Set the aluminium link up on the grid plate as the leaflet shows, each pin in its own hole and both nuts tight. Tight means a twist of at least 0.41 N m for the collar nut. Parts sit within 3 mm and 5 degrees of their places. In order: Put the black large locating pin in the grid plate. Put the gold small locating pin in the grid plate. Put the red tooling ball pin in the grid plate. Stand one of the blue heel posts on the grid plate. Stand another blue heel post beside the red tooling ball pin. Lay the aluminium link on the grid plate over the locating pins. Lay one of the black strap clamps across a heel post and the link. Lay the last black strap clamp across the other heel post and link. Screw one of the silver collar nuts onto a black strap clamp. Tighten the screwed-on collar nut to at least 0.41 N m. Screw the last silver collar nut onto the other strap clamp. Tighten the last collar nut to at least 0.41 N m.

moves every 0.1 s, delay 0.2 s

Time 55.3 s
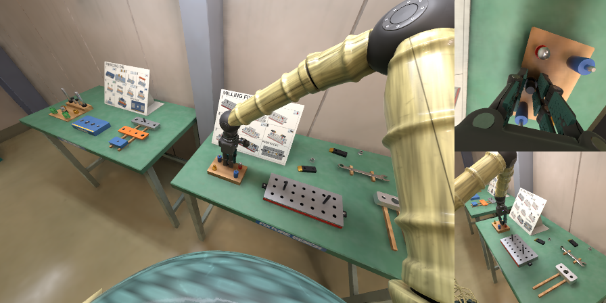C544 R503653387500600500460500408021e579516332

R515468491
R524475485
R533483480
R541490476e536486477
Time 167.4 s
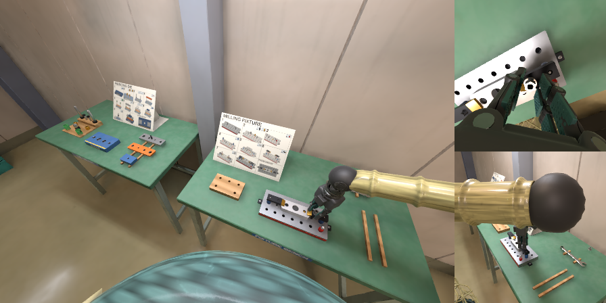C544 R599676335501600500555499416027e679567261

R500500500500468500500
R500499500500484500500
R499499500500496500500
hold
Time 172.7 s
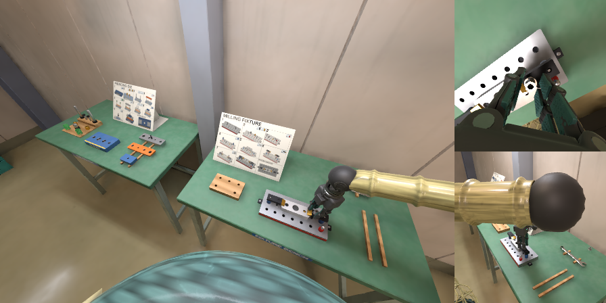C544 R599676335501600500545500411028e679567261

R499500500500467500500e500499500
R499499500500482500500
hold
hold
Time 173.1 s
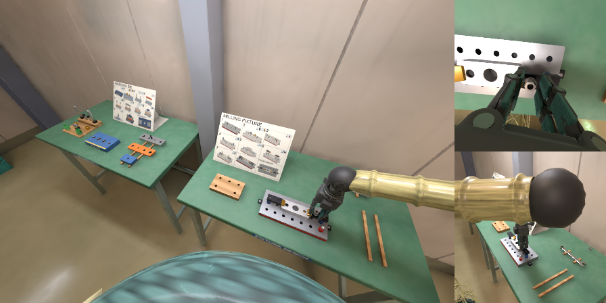C544 R599676335501600500586499449028e679566261

hold
R499500501500503500480
R500500501500508500500
R500500500500519500500
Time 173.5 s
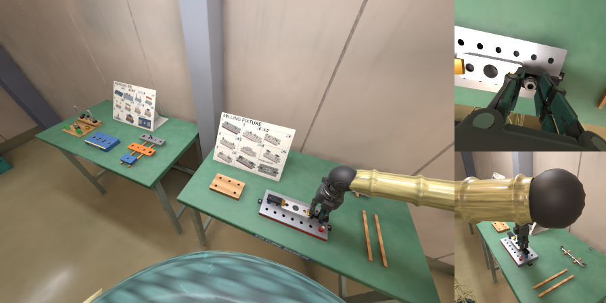C544 R599675335501600500585499448017e679565262

R500500501500532500500e500503500
R500500501500542500500
R500500501500548499500e502507497
R500500501500551499490
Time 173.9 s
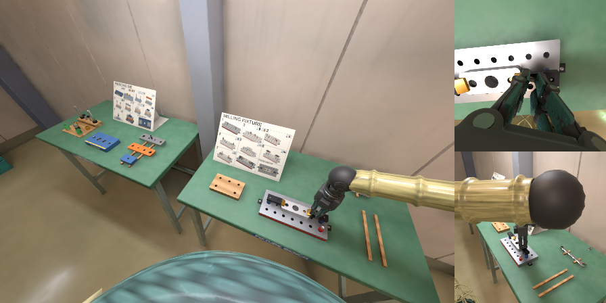C544 R599676335500600500556500417013e679567261

R500499501500552500500
R500499501500551500500e501504498
R500499501500552499500
R500499501500552499500e502506497
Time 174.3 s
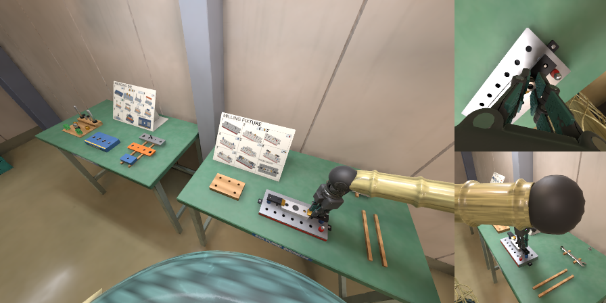C544 R599676335500600500482500402012e679569260

R500499501500551500500
R500499501500551500500e500505499
R500499501500552499500
R500499501500552500500e502505496
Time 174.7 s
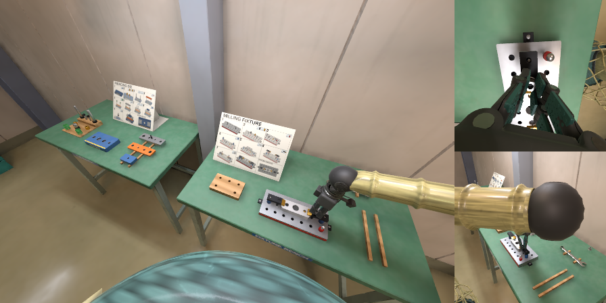C544 R599676335500600500418500442012e680571259

R500499500500552500500
R500499500500551500500e501507497
R500499500499551500500
R500499500500551500500
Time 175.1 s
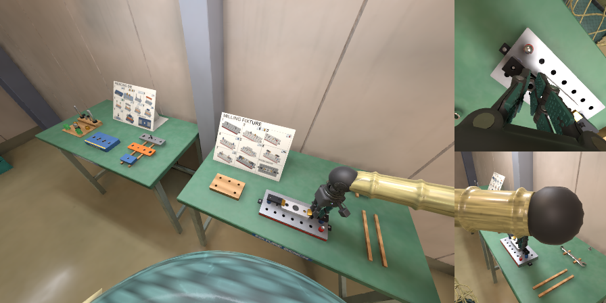C544 R599676335500600500401500517012e680574258

R500499500500551500500e501505497
R500499500499551500500
R500499500500552500500
R500499500500547500500
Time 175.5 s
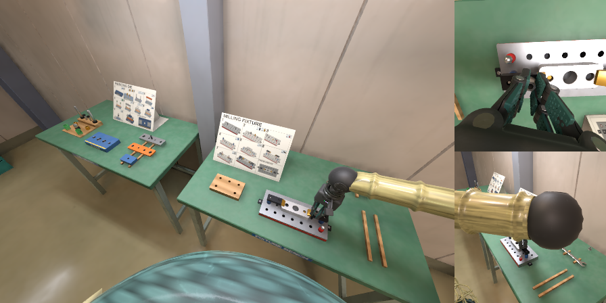C544 R599676335500600500442500581012e681575257

R500499500499540500516e500507499
R500499500500525500500
R500500500500507500500
R499500500500488500500
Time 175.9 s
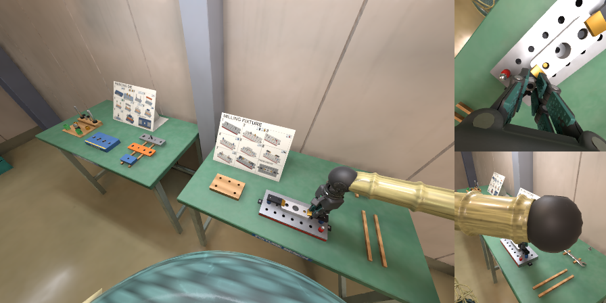C544 R599676335501600500497500600028e681577257

R499500500500473500500
R499500500500462500500e499498502
R499499500500454500500
R500499500500450500500e499496502
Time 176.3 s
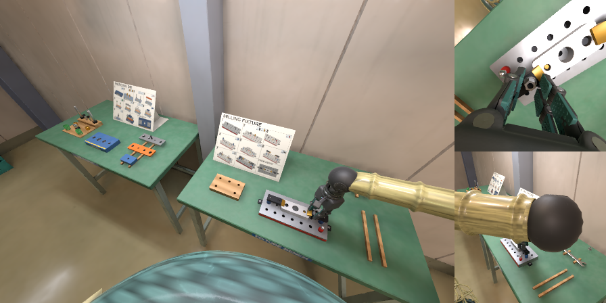C544 R599677335501600500462500592028e681576257

R500500500500449500500
R499500500500449500500e499498502
R499499500500449500500
R500500500500449500500
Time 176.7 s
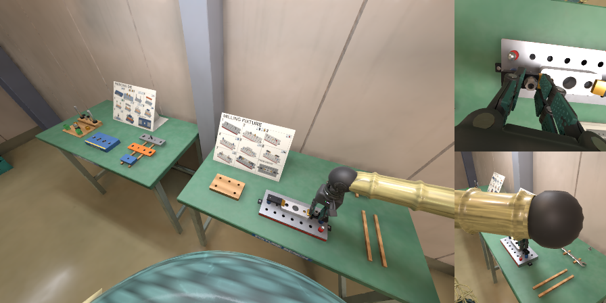C544 R599676335500600500405500531028e680574258

R500499500500448500500e499496502
R499499500500448500500
R499500500500449500500
R499500500500449500500e500496501
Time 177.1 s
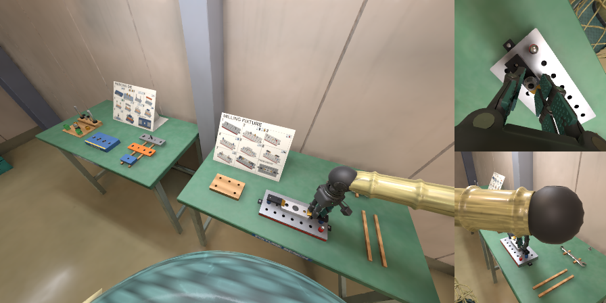C544 R599676335501600500407500463028e680572259

R500499500500449500500
R500500500500450500500
R499499500501449500500e499494502
R499500501501448500500e500499500
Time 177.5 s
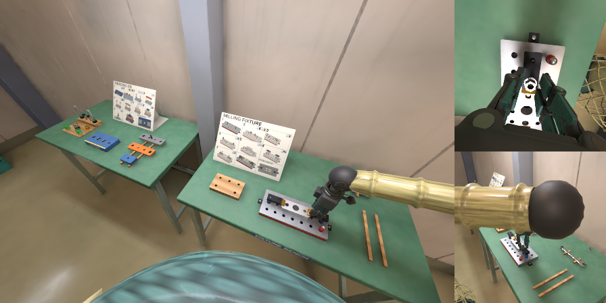C544 R599676335501600500459500409028e679569260

R499500500500449500500
R499500500500449500500e499496502
R499499500500449500500
R499499500500451500500
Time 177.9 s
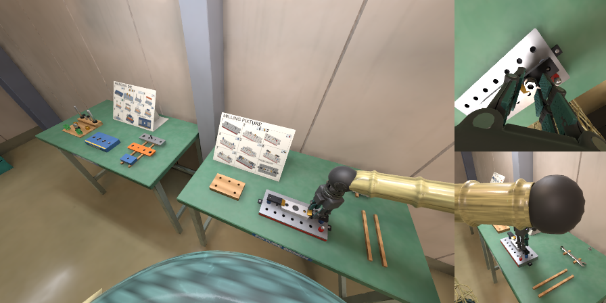C544 R599676335500600500536500407028e679568261

R499499500500457500500e500496501
R500500500500467500500
R500500500500482500500
hold
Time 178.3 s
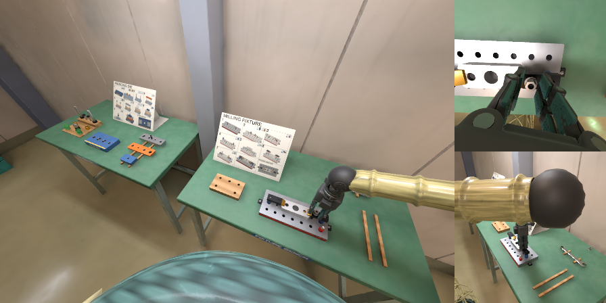C544 R599676335501600500585499447028e679566262

hold
R499499500500503500480
R500499500500508500500
R500500500500520500500
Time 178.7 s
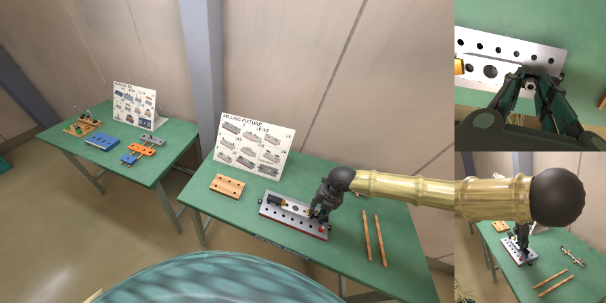C544 R599676335500600500586500448025e679565262

R500500500500532500500e500505499
R500500501500542500500
R500500501500549500500e502507496
R500500501500551499500
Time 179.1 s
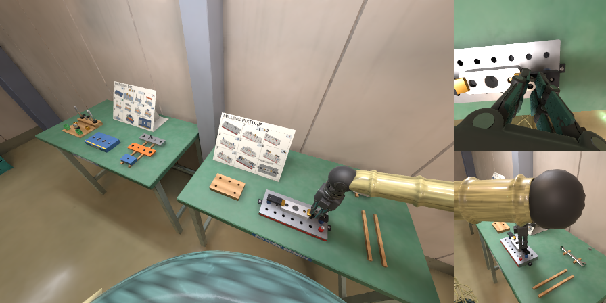C544 R599676335500600500556500417013e679567261

R500500501500551499500e501506499
R500500501500551500500
R500500501500552500500e501505498
R500500501500551500500
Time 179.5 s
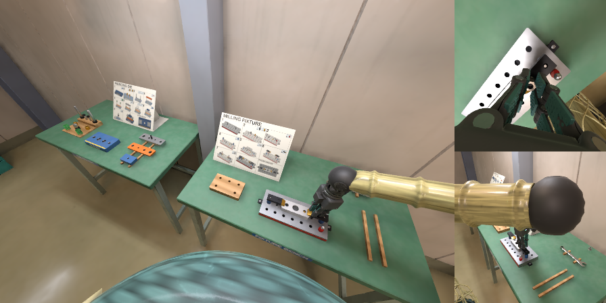C544 R599676335500600500482500402013e680569260

R500500501500551500500e500506499
R500500500500552500500
R500500500500552500500e502506496
R500500500500551500500
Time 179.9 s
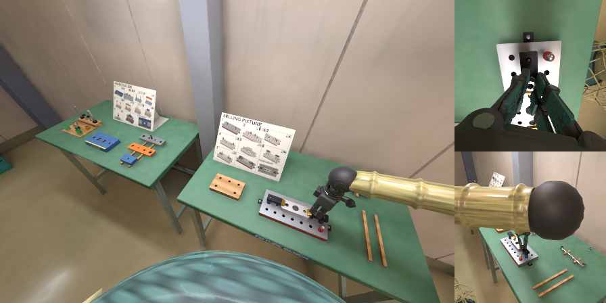C544 R599676335501600500418501443013e680571259

R500500500500551500500e500506499
R500500500499551500500
R500500500499551500500e501506498
R500500500500551500500
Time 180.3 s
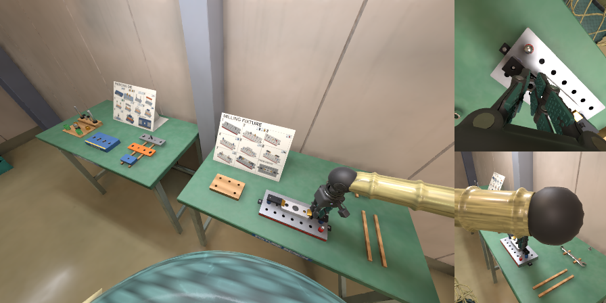C544 R599677335500600500404500526013e680574258

R500500500500552500500
R500500500500551500500
R500500500500551500500e500508498
R500500500500547500500
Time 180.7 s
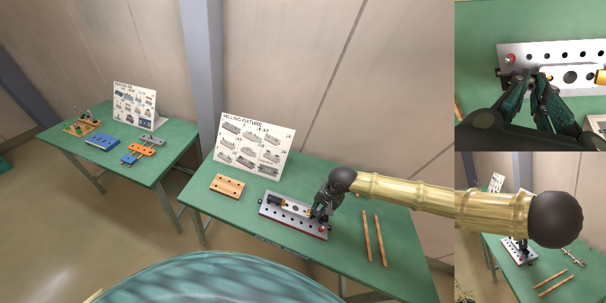C544 R599676335500600500442500581013e681575258

R500500500500540500515
R500500500500525500500
R500500500500507500500e500504499
R499500500500488500500
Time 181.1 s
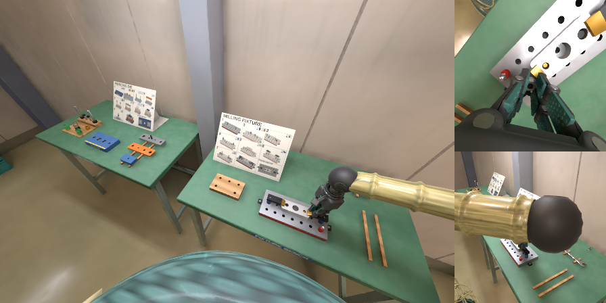C544 R599676335500600500497500600028e681576257

R499500499500473500500
R499499500500461500500
R499499500500454500500e499497502
R500499500500450500500
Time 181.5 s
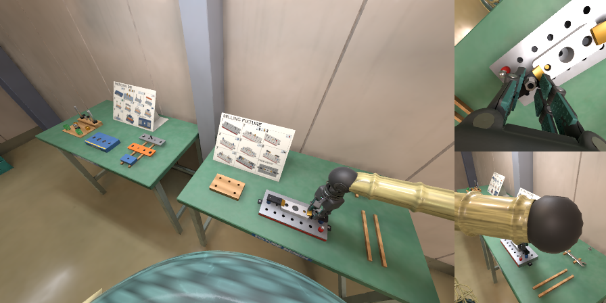C544 R599677335500600500461500592028e681576257

R500500500500449499500e499497503
R500500500500449499500
R499500500500449500500e499497502
R499499500500449500500
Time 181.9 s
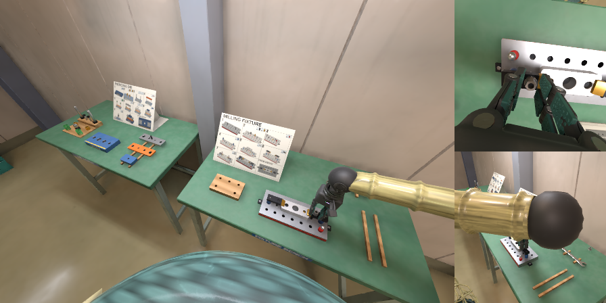C544 R599676335501600500405501530028e680574258

R500500500500449500500
R500499501500449500500e499496502
R499500500500449500500
R499500500500449500500e500496501
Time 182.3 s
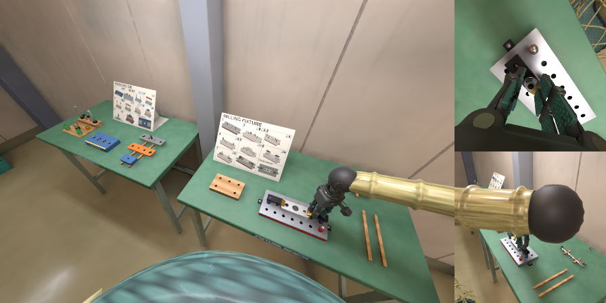C544 R599676335501600500407501463028e680572259

R499499500500449500500
R499500500500449500500e500496501
R499499500500449500500
R500499500500450500500e499495502
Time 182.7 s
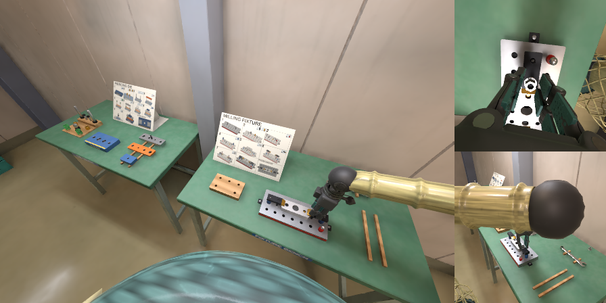C544 R599676335501600500460500408028e680570260

R499499501500450500500
R499501500500449500500e498496504
R499500500500449500500
R500499500500451500500e499495502
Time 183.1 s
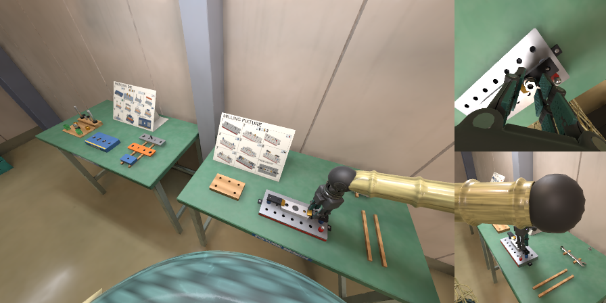C544 R599676335501600500536499407028e679568261

R500499500501457500500
R499500500500467500500e501498499
R499500500500482500500
hold
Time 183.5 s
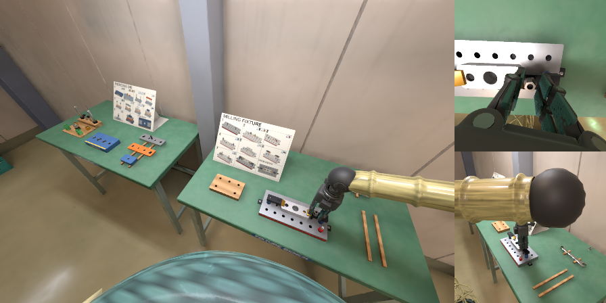C544 R599676335501600500585499447028e679566262

hold
hold
R499499500500503500480
R499499500500508500500
R500500500500520500500
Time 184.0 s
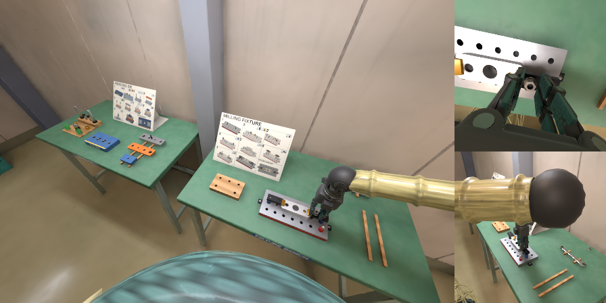C544 R599676335501600500586499449027e679566262

R499500500500532500500e500504500
R500500501500542500500
R500500501500548500500e501506498
R500500501500550500500
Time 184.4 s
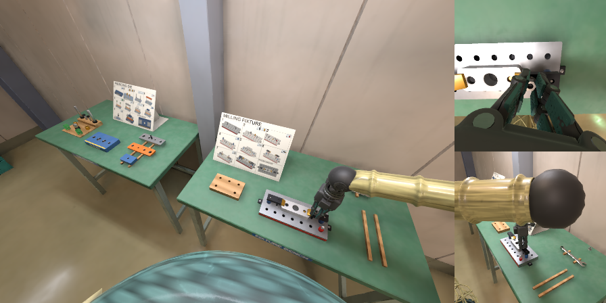C544 R599676335501600500563499422013e679567261

R500500500500551500500e501507497
R500500500500551500500
R500500500500551500500e500505499
R500500500500551500500
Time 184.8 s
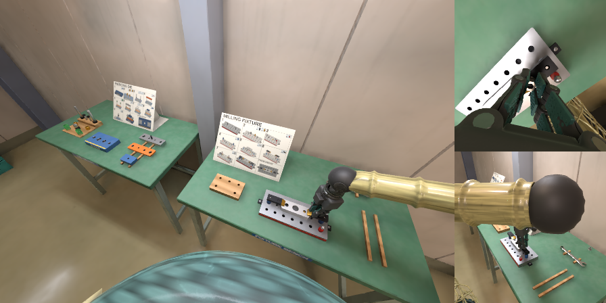C544 R599676335500600500491500400013e680569260

R500500500500552500500e501507497
R500500500499551500500
R500500500499551500500e501507498
R500500500500551500500
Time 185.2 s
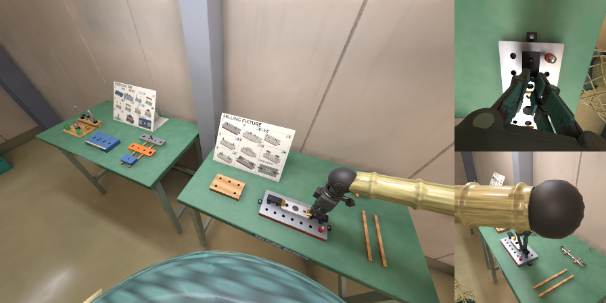C544 R599676335500600500424501435013e680571259

R500500500500551499500
R500500500500551500500e501504498
R500500500500551500500
R500500500500551500500e501507497
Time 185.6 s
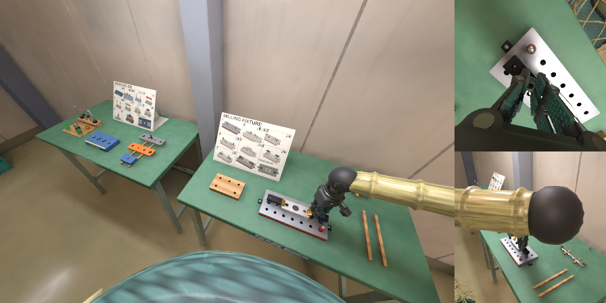C544 R599676335501600500400501507013e680573258

R500499500500551500500
R500499500499551500500
R500499500499551500500
R500499500500547500500e501507497
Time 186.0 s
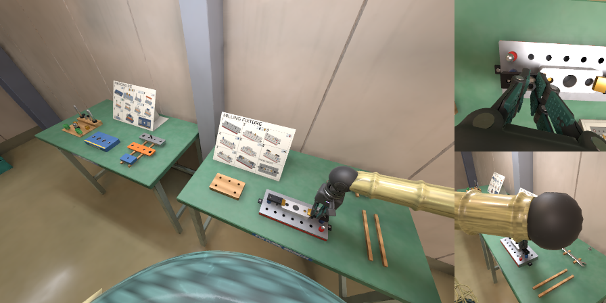C544 R599675335500600500442500581013e680574257

R500499500500541499515
R500499500500525500500
R500499500500507500500
R499500499500488500500
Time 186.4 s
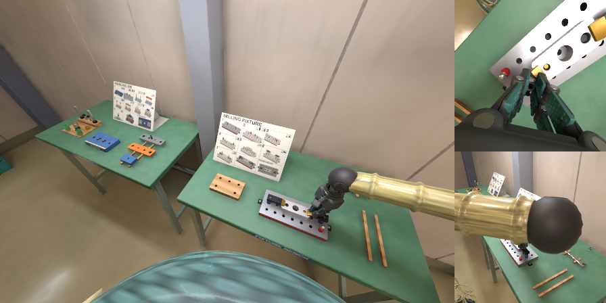C544 R599677335501600500494500600019e681577257

R499500499500473500500e499501501
R499500500500461500500
R499500500500454500500
R499500500500450500500e499495503
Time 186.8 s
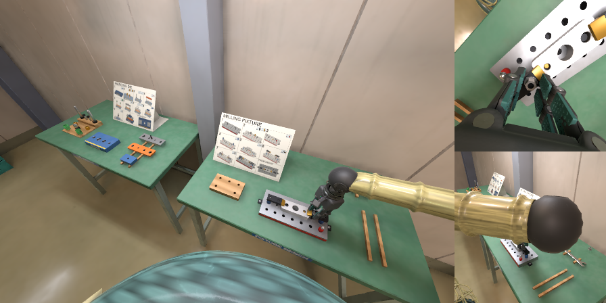C544 R599676335500600500461500592028e681576257

R500499500500449500500
R500500500500449500500e500495501
R499500500500449500500
R499500500500449500500e500497501
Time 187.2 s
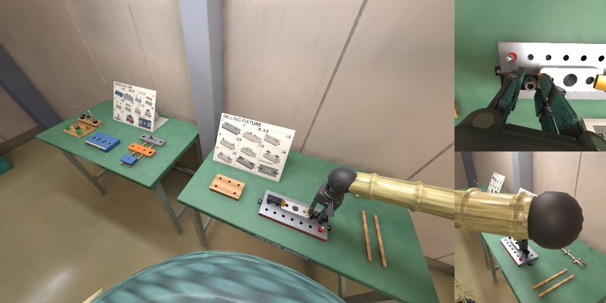C544 R599677335500600500408500539028e680574258

R500498501501449500500
R500499500500449500500e499496502
R499499500500449500500
R499500500500449500500e498496504
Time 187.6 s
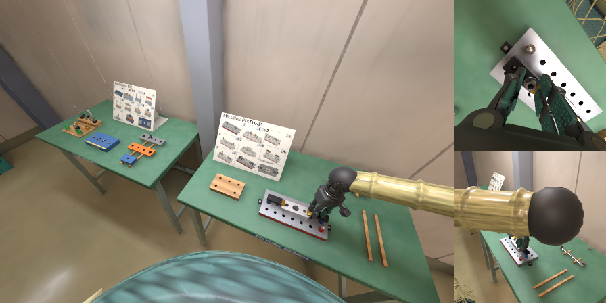C544 R599676335500600500407500463028e680572259

R499500500500449500500
R500500500500449500500e499496502
R500500500501449500500
R499500500501449500500e499497501
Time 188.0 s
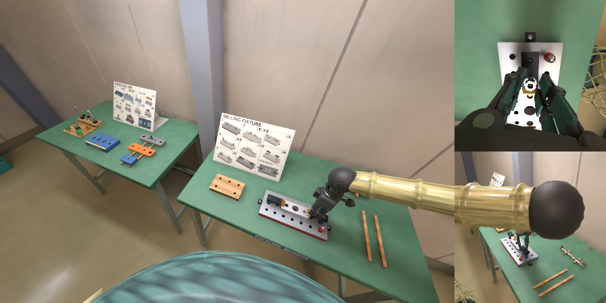C544 R599677335500600500451500413028e680570260

R499499501500449500500
R499500500500449500500e499496502
R499499500500449500500
R499499499500449500500e499496502
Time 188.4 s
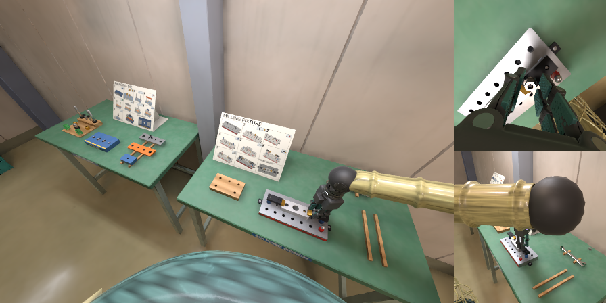C544 R599676335500600500526500404028e679567261

R499499500500449500500
R499500500500449500500e498495504
R499500501501449500500
R500500500501449500500e499495501
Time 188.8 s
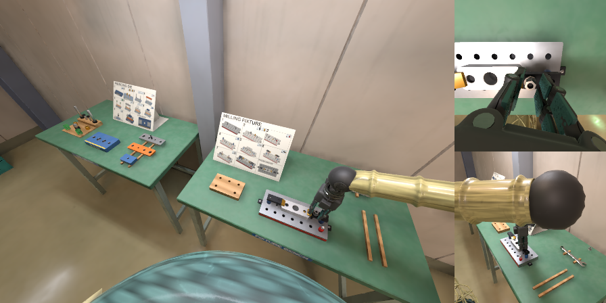C544 R599676335501600500591499459028e678565262

R500499499500449500500
R499499499500450500500e498495503
R499500500500460500500
R499500500500479500500
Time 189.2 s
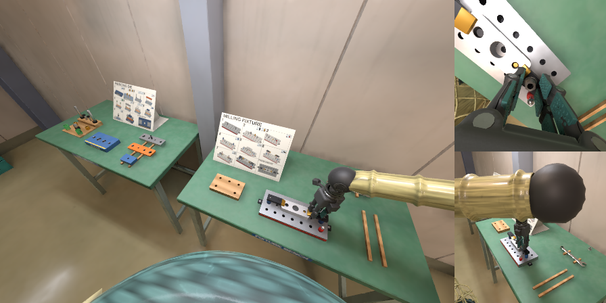C544 R599676335501600500597499525028e678563263

hold
hold
R500500500
R500500500500502500480
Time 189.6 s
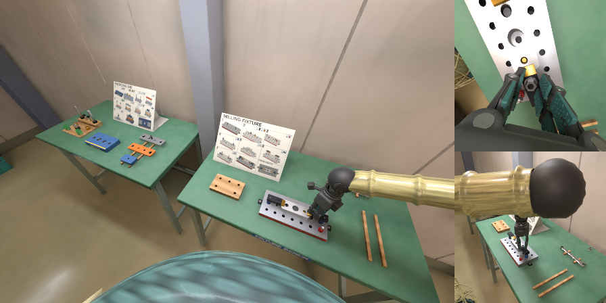C544 R599677335501600500586499551028e678562264

R500500501500504500500
R500500501500512500500e501505498
R499499500500525500500
R499499501500536500500
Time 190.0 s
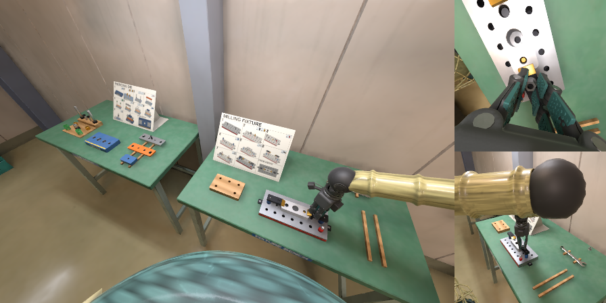C544 R599677335500600500589500546014e678563263

R499499501500544500500e500505500
R499499501500548499500
R500499501500550500500e501505498
R500499501500550500500e502508496
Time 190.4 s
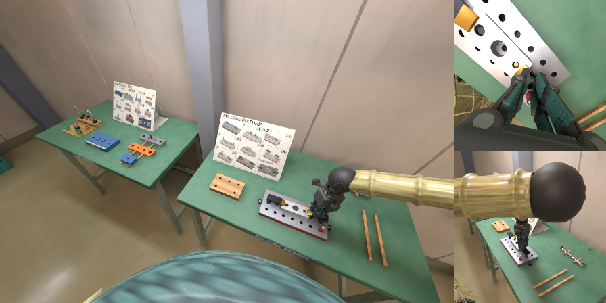C544 R599677335500600500600500491013e678564263

R500499501500550500500
R500499501500550500500e501507497
R500499501500550500500
R500499501500551500500e500505499
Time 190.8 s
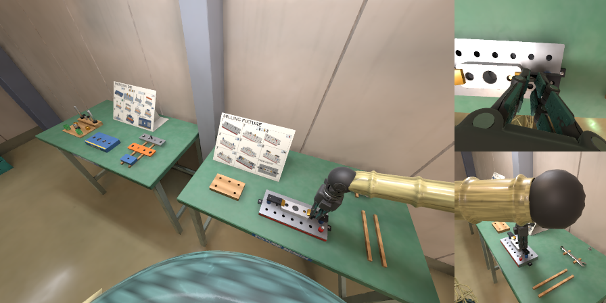C544 R599677335500600500566500425013e679567261

R500499501500551499500
R500499501500550500500e500506499
R501499501500550500500
R501499501500550500500e501506497
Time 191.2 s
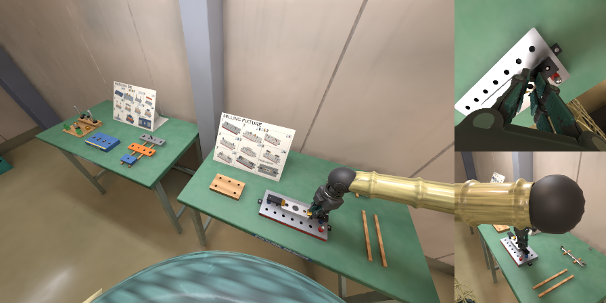C544 R599677335501600500495500400013e679569260

R501499501500550500500
R501499501500550500500e501506497
R501499501500551500500
R501499500500551500500e500506498
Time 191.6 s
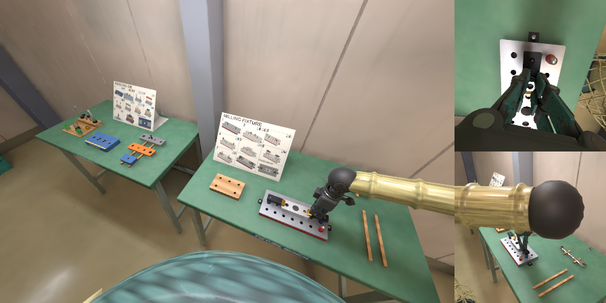C544 R599677335501600500422501438013e680571259

R501499500500550500500
R501499500500551500500e501505497
R501499500500551500500
R501499500500551500500e501505497
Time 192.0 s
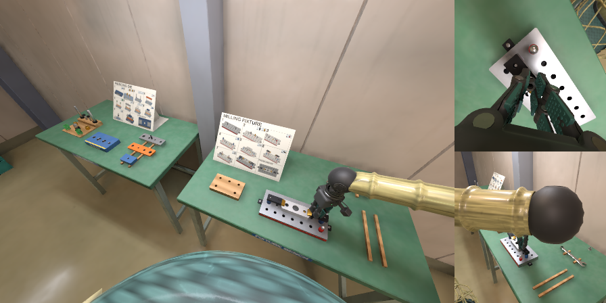C544 R599677335501600500400501499013e680573259

R500499500500552500500
R500499500500552500500e501507497
R500499500500548500500
R500499500500540500500
